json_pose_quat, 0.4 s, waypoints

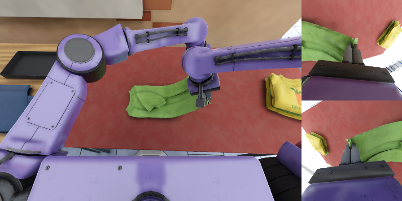R 363 -225 186, -1 -47 -88, 2 88 -47, 6. L 494 -233 185, -2 -47 -88, -3 -88 47, 7. Base. Head 0 62. Camera 115 0 617, 47 0 -88, 0 -100 0
{"right": {"position": [0.363, -0.225, 0.186], "rotation": [0.003, -0.013, -0.970, 0.243], "gripper": 0.006}, "left": {"position": [0.494, -0.233, 0.185], "rotation": [0.242, 0.970, -0.015, -0.005], "gripper": 0.007}, "base": [0.000, 0.000, 0.000], "head": [0.001, 1.081]}

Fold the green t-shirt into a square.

{"right": {"position": [0.363, -0.219, 0.187], "rotation": [0.003, -0.013, -0.971, 0.241], "gripper": 0.005}, "left": {"position": [0.495, -0.227, 0.187], "rotation": [0.240, 0.971, -0.015, -0.005], "gripper": 0.006}, "head": [-0.001, 1.081]}
